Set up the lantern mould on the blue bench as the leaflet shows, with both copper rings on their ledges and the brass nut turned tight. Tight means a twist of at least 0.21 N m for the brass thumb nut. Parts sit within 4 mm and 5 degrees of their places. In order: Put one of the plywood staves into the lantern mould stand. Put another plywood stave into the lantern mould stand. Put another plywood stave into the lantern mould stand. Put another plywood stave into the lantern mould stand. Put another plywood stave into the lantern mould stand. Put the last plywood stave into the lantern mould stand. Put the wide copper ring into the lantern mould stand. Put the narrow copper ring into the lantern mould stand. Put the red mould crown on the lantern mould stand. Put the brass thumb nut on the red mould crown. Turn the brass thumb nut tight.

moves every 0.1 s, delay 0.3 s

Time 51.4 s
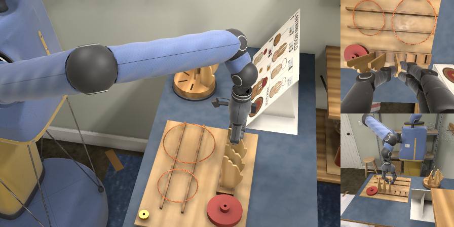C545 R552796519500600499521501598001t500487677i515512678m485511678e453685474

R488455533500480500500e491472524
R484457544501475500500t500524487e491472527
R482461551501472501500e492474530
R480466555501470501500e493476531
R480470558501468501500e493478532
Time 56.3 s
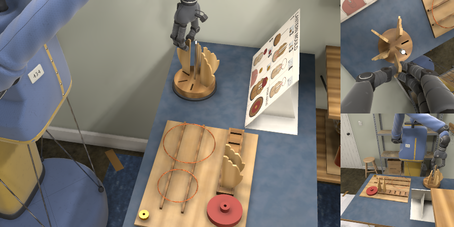C545 R513791633495600493431492428000t500489676i515511677m485511678e451661553

Rt500524488i500479490
R500500500499501500500
R500501501
R499503501
R499504500
R499505500
R499505500
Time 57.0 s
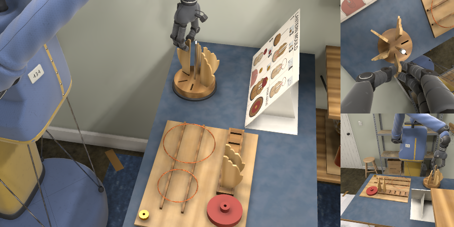C545 R513791633495600493430491429000t500489676i515511677m485511678e451661554

R499505500
R499504500
R499504500
R499504500
R499505500
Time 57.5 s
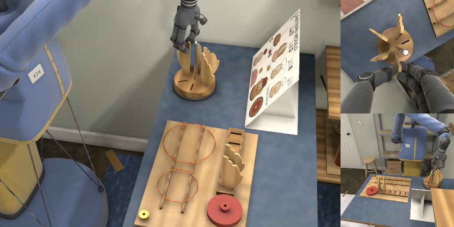C545 R513794633495600492430491429000t500489676i515511677m485511678e452662554

R499505500
R499504500
R499502501
hold
hold
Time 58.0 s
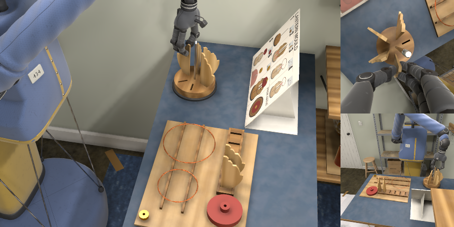C545 R513797633495600493430491429000t500489676i515511677m485511678e454664554

hold
R499500500t500512495i500489496m500489496
R499498500t500499500i500499500m500499500
Rt500499500i500501500m500501500
R499498500t500498500i500503500m500503500
R499497500t500497499i500504499m500504499
R499495500i500504499m500504499
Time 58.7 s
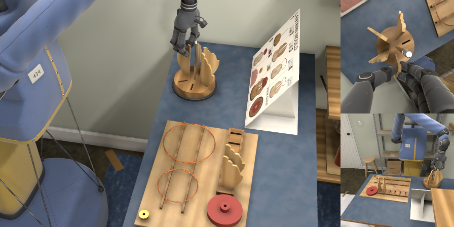C545 R513797633495600493430491429002t500487677i515512678m485511678e454664554

R499487500t500497500m500503500
R499477500500501500500t500498500i500502500
R499463499501505498500t500498501i500501501
R500453496502510496500m500501500
R500452488505515492500
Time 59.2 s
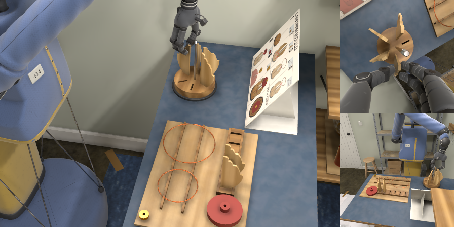C545 R513794633495600493430491429010t500483676i515516677m485516678e453663554

R502457480508517488500m500501500e483480450
R505463470511519485500e479480437
R506470465513520483500e479486429
R507478460514521482500e483495423
R508485458515521481500e485501425
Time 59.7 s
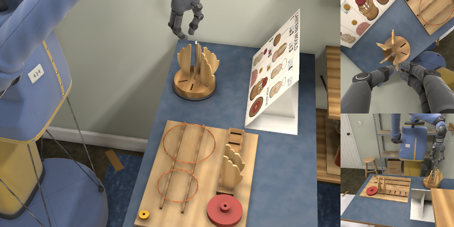C545 R515772627508600501416508447013t500481677i515517678m485517678e444653540

R509491456517523481500e484506426
R511495451519525480500e484511428
R512499447520527482500e486516433
R513502443521529486500e488519440
R515505442520530492500e491520449
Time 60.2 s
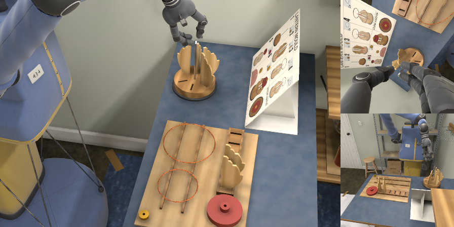C545 R520763605544588518412546491013t500482677i515517678m485517678e434650502

R516507442518530498500e493520458
R516509443517530503500e494519464
R516510443517530505500e495518468
R517510442515530510500e497516474
R518509443513530516500e501514482
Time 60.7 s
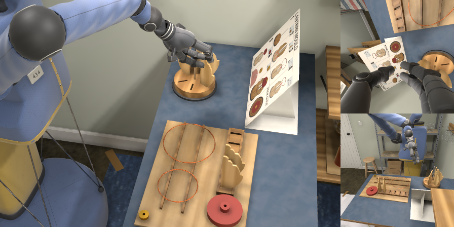C545 R529765574567573516432552552013t500482677i515517678m485517678e427659473

R518509445511530522500e506512491
R518508447509529525500e513511500
R518508448507528527500e520510508
R518508448506528528500e527511516
R518509447505527527500e532514520
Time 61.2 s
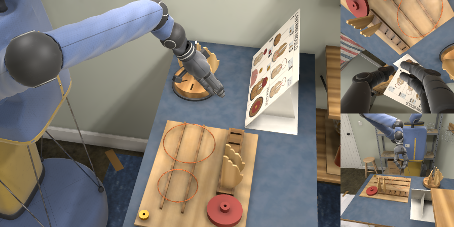C545 R538771543551586503463519591013t500482677i515517678m485517678e426667461

R518512447504526524500e533512525
R515515454502522518500e529512523
R512516464501517511500e524515514
R506516477500512506500
R503513489499507502500
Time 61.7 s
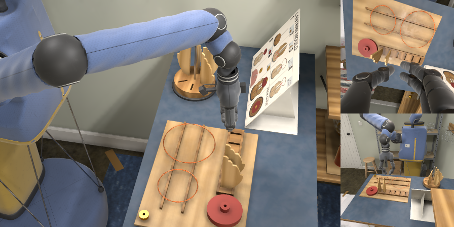C545 R546777514507600499507500600013t500482677i515517678m485517678e438673467

R500508498
R500502501
hold
R500499502
hold
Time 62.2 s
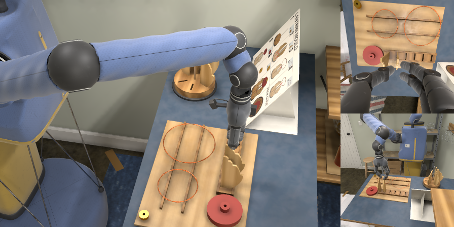C545 R549785505500600500522501598013t500482677i515517678m485517678e445678469

hold
R499499501
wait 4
R499498502
R499498503
hold
hold
R500500501
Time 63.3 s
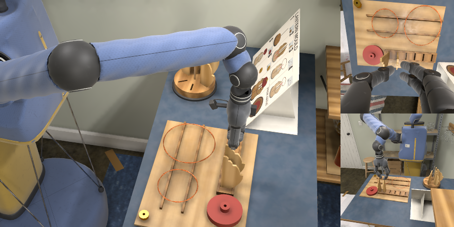C545 R549785505500600499521501598013t500482677i515517678m485517678e445678469

R500509501
R500518502500501500500
R500525503
R500526504e510515497
R499522505
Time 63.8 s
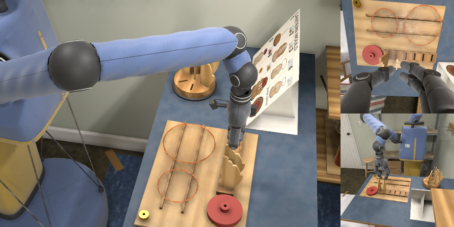C545 R549786506500600499521501598013t500482677i515517678m485517678e446679469

R499517506
R499508503500500500500
hold
R499498501
hold
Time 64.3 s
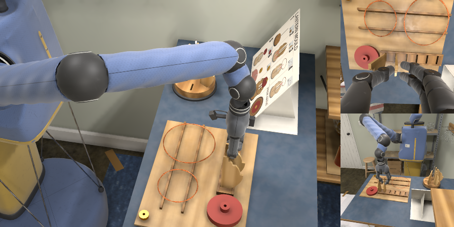C545 R549799507499600499522501598013t500482677i515517678m485517678e449685467

Rt500505500i500496500m500496500
Rt500506500i500495500
R500498502i500495500m500496500
Rt500506500i500495500m500495500
R499497502t500501500i500495500
R499495501t500502499i500499500m500499500
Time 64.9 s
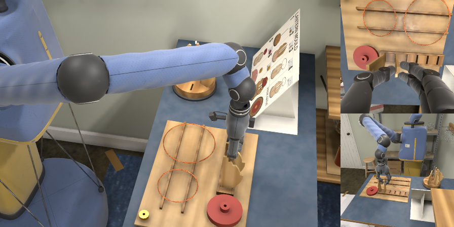C545 R549799507499600499522501598007t500485677i515515678m485515678e449686467

R499492501t500511494i500492496m500493496
R499487502t500522489i500486493m500486493
R499481504500499500500t500527485i500480490m500481491
R498476508500495500500
R495474514500488500500e496484512
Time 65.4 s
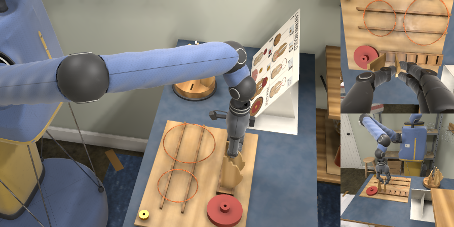C545 R550798507499600499522501597002t500487677i515512679m485512678e449685467

R489477528500478500500e495481516
R485481541501469500500t500525487e496481518
R482488547501463500500e498484519
R483492547501461500500e499485520
R483495545501461501500e500487520
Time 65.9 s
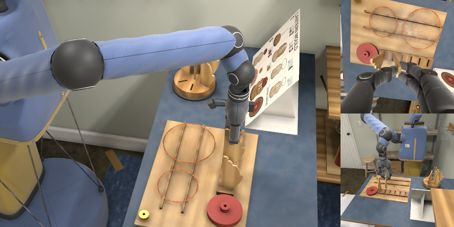C545 R548787513500600500505500600000t500489676i515511678m485512677e446677471

R483496544501461501500e501487522
R484496541501461501500e500487522
R485496541502460501500e500487524
R485496540502461501500
R486496540501461501500
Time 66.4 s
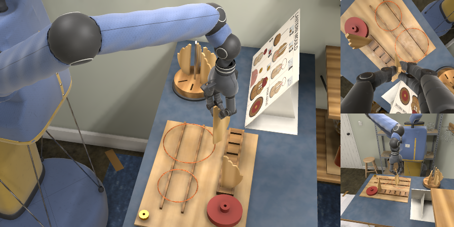C545 R539784537499600500440499580000t500489676i515511678m485512677e445668482

R485496539501460501500
R486496539501460501500e498486531
R486496538501461501500
R485496539500461501500
R485496538500461501500
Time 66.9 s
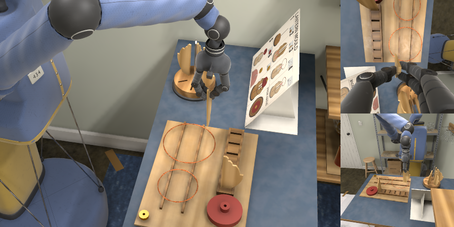C545 R531783557497600500402497520000t500489676i515511678m485512677e444660497

R485496539500461501500
R485496539500461500500e493487536
R485496540500461500500e491487538
R484496542500461501500e490488538
R484496543500461501500
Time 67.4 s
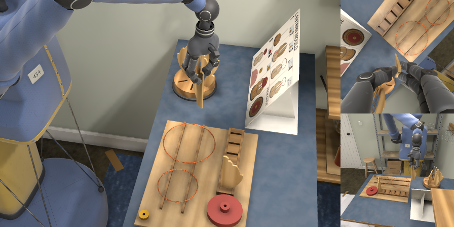C545 R524781577496600496414494450000t500489676i515511678m485512677e441652515

R483497544500461500500
R483498546500461500500e496497528
R482500547500463500500e500501526
R483504544500467500500e504504523
R486511534500474500500e510508515
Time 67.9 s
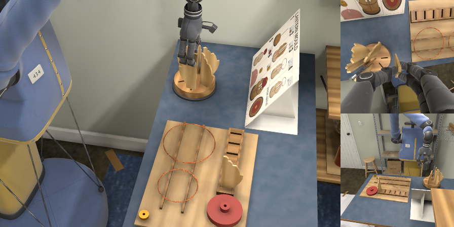C545 R516780599499600493468493406000t500489676i515511678m485512677e434645536

R490518524500482500500e514511509
R495518511500490500500
R498514504500495500500
R499507501
hold
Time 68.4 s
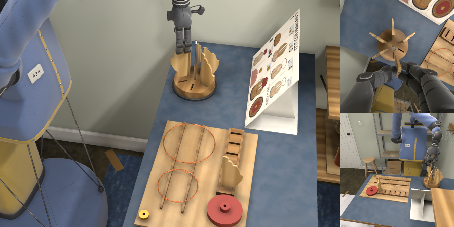C545 R509784618502600492521491403000t500489676i515511678m485512677e436647547

hold
hold
hold
R499499500
Rt500524487i500480490m500481491
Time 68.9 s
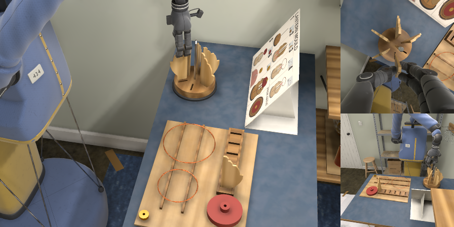C545 R509789619503600492525492404000t500489676i515511678m485512677e438649548

R500499500
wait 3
R499502502501500499500
R500505503501501499500
R500504502
R500502502
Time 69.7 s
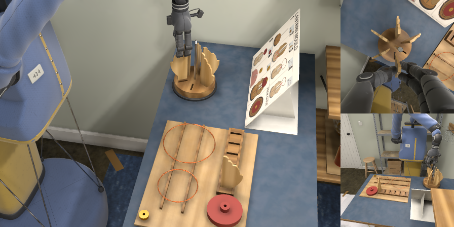C545 R509789619503600492525492404000t500489676i515511678m485512677e438649548

hold
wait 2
R499500500
R499501500500501499500
R499502501
R499503501
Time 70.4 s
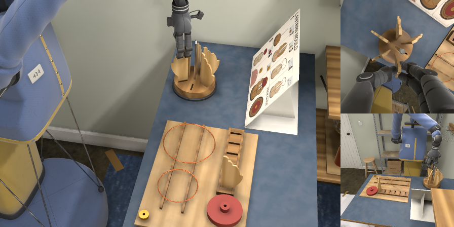C545 R509791620503600493524492403000t500489676i515511678m485512677e440650548

R499505501
R499505501
R499505501
R499505500
R499505500
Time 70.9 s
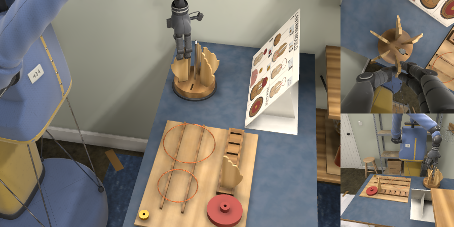C545 R509792620504600493523492403000t500489676i515511678m485512677e441650548

R499505500
R499504501
R499504501
R499504501
R499505500
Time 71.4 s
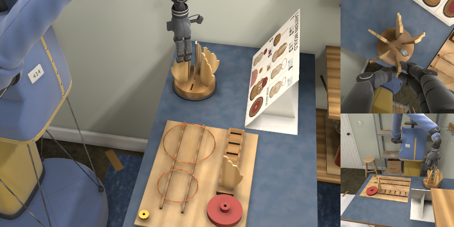C545 R509796620504600493523492403000t500489676i515511678m485512677e442652548

R499504500
hold
R499499501
hold
hold
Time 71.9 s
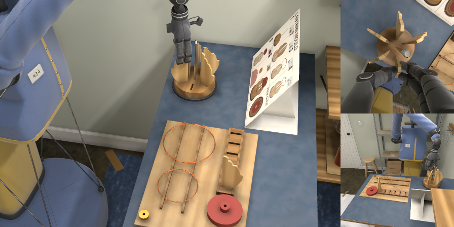C545 R509797620504600493523492403000t500489676i515511677m485512677e443653548

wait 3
Rt500512495i500489496m500490496
R500498500t500499500i500499500m500499500
Rt500498500i500501500m500501500
R499498500t500498500i500503500m500503500
R499498501t500498499i500504499m500504499
R499496501t500498500m500504500
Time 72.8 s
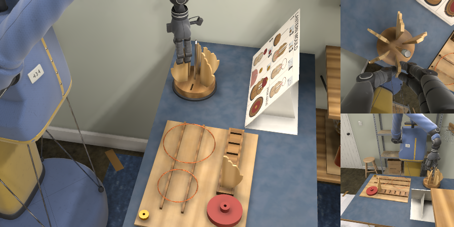C545 R509797620504600493523492403001t500488676i515511678m485512677e443653548

R499487501t500497500m500502500
R499476500500502500500t500497500i500502500
R499464498501507499500t500497500m500500501
R500458495502513497500i500501501
R503458487505518494500m500500501
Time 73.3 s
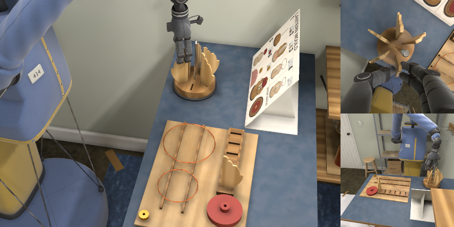C545 R509795620504600493523492403009t500485676i515516677m485517677e442652548

R504463477508523490500
R506471467512526487500e485491436
R508478461514528485500e483495430
R509484458516529483500e484501428
R509489459518530483500m500501500e485506430
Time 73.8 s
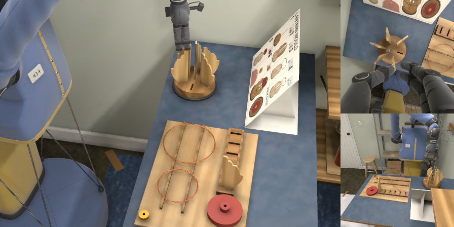C545 R511776615512599498497499400013t500482676i515517678m485517678e434645533

R509493459519530483500e486509435
R510497459520530484500e488512442
R510499459520530486500e490515448
R510501459521530489500e492516454
R511502457522531492500e494517459
